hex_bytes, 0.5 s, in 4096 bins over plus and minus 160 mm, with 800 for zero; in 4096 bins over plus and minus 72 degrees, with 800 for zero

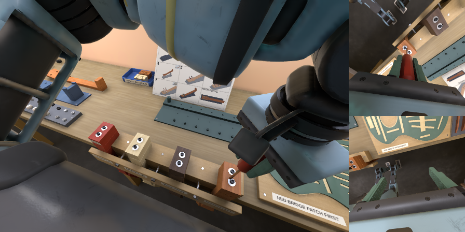R 404 146 -38, 0 100 0, 94 0 -34, 110. L 140 235 93, -1 100 0, -24 -1 97, 26. Base. Head 20 48. Camera 448, 0 74 67, 100 0 0

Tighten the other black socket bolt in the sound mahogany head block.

8008008008008008000008077F28017FD805DF5FFF800800800800800
